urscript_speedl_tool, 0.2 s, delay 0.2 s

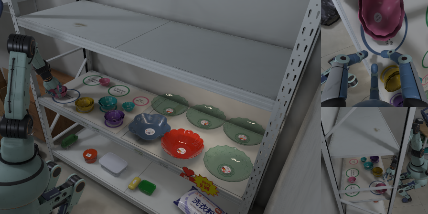R -638 985 1505, 13 94 32, 97 -18 15, 35, tips 0 -26 147, 22 13 147, -22 13 147. Base. Camera 1070, 2 58 82, 100 -4 0

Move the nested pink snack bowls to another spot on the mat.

speedl(in_tool([0.055, -0.077, 0.016, -0.02, 0.07, -0.05]), a=5)
rq_move(192)
set_thumb([0.000, 0.000, 0.000])
set_index([0.000, 0.000, 0.000])
set_middle([0.000, 0.000, 0.000])
set_base([0.000, 0.000, 0.00])
